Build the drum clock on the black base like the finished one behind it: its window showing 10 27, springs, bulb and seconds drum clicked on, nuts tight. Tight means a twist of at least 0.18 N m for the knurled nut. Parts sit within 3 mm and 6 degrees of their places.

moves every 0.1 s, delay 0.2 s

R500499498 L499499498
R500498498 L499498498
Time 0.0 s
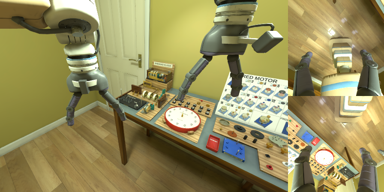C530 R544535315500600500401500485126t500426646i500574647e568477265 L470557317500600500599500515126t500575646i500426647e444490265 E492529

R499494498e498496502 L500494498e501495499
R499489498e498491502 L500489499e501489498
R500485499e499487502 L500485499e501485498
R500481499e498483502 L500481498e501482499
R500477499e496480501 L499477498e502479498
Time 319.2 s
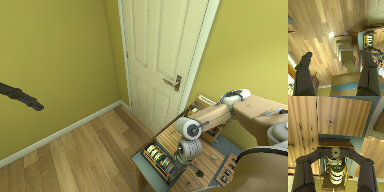C541 R545664302500600500410500457020t500481629i500518630e589575326 L421552293500600500587500550126t500575646i500426647e422482234 E470540

R500499498500556500500
R500499498500556500500
R500499498500556500500
R500498498500557500500t500505498i500491496e500501500
R500498498500557500500t500501500i500498500
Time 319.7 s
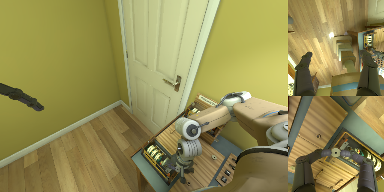C541 R545664302500600500411500546020t500481629i500517630e590576324 L421552293500600500587500550126t500575646i500426647e422482234 E470540

R500499498500547500500t500498500i500501500
R500499498501526500500t500496500i500503500
Rt500494500i500505499
Ri500506499
R500498499500500500500
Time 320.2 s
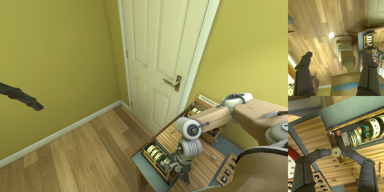C541 R545663302500600500468500595026t500478630i500520631e590576324 L421552293500600500587500550126t500575646i500426647e422482234 E470540

Ri500502500
R499499499
R499498499500491500500
R499497499500470500500
R500496499500452500500
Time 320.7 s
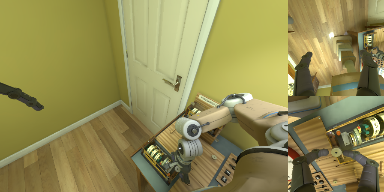C541 R545663302500600500463500593034t500474630i500525630e590576324 L421552293500600500587500550126t500575646i500426647e422482234 E470540

R500497498500445500500
R500498498500445500500e496495504
R499499499500444500500
R499499499500444500500
R500499498500443500500
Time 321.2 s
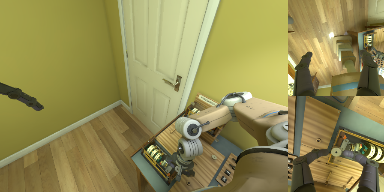C541 R545663302500600500403500523034t500474630i500525630e589575326 L421552293500600500587500550126t500575646i500426647e422482234 E470540

R500498499500444500500
R499498499500444500500
R499498499500444500500e496496503
R500499499501444500500
R500499499501443500500
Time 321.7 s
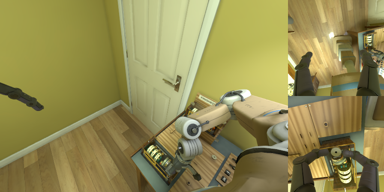C541 R545663302500600499424500435034t500474630i500525630e588574327 L421552293500600500587500550126t500575646i500426647e422482234 E470540

R500499498500444500500
R499498498500444500500e497496504
R499498499500445500500
R500499499500445500500
R500499499500444500500
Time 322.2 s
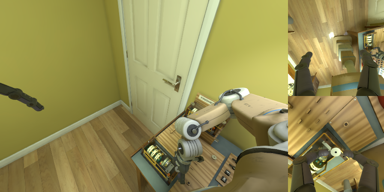C541 R545663302500600500529500404034t500474630i500525630e587572328 L421552293500600500587500550126t500575646i500426647e422482234 E470540

R500499498500443500500
R500498498500445500500e496496503
R500498499500445500500
R500498499500443500500
R500499498500444500500
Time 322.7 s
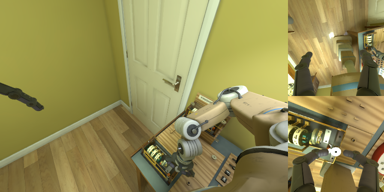C541 R545663302500600500594500466034t500474630i500525630e586571329 L421552293500600500587500550126t500575646i500426647e422482234 E470540

R500499498500444500500
R499499499500444500500e497496504
R499498499500445501500
R500499499500444500500t500506500i500495500
R500500499500443500500
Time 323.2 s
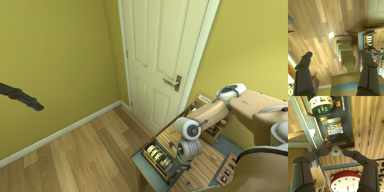C541 R545663302500600500570500571034t500474630i500525630e585569330 L421552293500600500587500550126t500575646i500426647e422482234 E470540

R500500499500452500500
R500499498500473500500t500502500i500495500
R500499498500492500500t500497500
Rt500497500i500500501
Rt500501499i500496498
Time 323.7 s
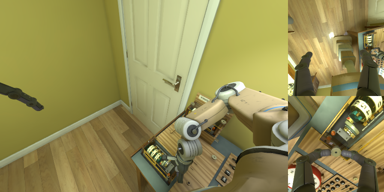C541 R545663302500600500512500599023t500480630i500520630e585569330 L421552293500600500587500550126t500575646i500426647e422482234 E470540

Rt500506497i500491495
R499499498500512500500t500509496i500486493e498498501
R499499498500534500500
R499499498500550500500t500507497i500486494
R499499498500556500500
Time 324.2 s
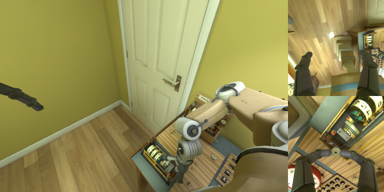C541 R545664302500600500525500597020t500481628i500518629e585569330 L421552293500600500587500550126t500575646i500426647e422482234 E470540

R499499498501558500500
R499499498501557500500
R499499498500557500500e500501500
R499499498500556500500
R499499499500557500500
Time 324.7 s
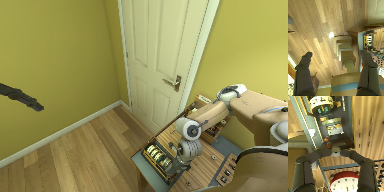C541 R545664302500600500598500519020t500481629i500518630e586571329 L421552293500600500587500550126t500575646i500426647e422482234 E470540

R499499499500558500500
R499499499500556499500
R499499499500556499500
R500499499501557500500
R500499499501557500500e500501499
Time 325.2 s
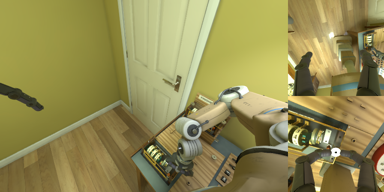C541 R545664302500600499573500432019t500481629i500517630e587572328 L421552293500600500587500550126t500575646i500426647e422482234 E470540

R500499499500556500500
R500499499500556500500
R500499499500557500500
R500499499500556500500
R500499499500555500500
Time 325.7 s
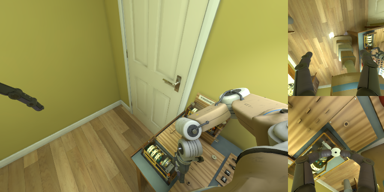C541 R545664302500600500467500406019t500481629i500517630e588574326 L421552293500600500587500550126t500575646i500426647e422482234 E470540

R500499499500556500500
R500499498500557500500e500501500
R500499498500557500500
R500499498499555500500
R500499498500555500500
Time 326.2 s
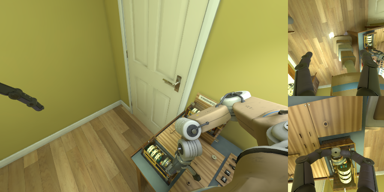C541 R545664302500600501404500471019t500481629i500517630e589575326 L421552293500600500587500550126t500575646i500426647e422482234 E470540

R500499498500556500500
R500499498500555500500
R500499498500556500500t500504499i500493497e501500500
R500499498500556500500t500501500i500499500
R500499498500544500500t500498500i500502500
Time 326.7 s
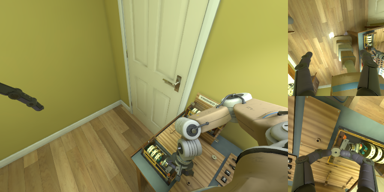C541 R545664302500600500426500567019t500481629i500517630e590576324 L421552293500600500587500550126t500575646i500426647e422482234 E470540

R500499498501522500500t500495500i500504500
Rt500494501i500506500
Ri500506500
Ri500504500
Ri500501500
